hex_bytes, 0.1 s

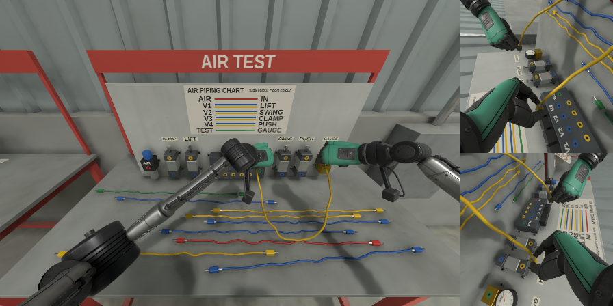R 337 327 448, 17 65 74, -98 2 21, 2, tips 14 35 124, 16 58 125, 7 45 63, -10 42 56, -22 42 51. L 89 333 449, -16 65 75, -98 0 -21, 3, tips 15 -33 124, 17 -57 125, 7 -45 63, -10 -43 56, -22 -42 51. Base. Head 0 30. Camera 1395, 0 54 84, 100 0 0

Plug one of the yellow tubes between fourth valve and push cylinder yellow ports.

7CE7F588B7948077A4FFF8008008008008008008008008008008008008008008008727D790F876800865FFF800800800800800800800800800800800800800800800800800800800800
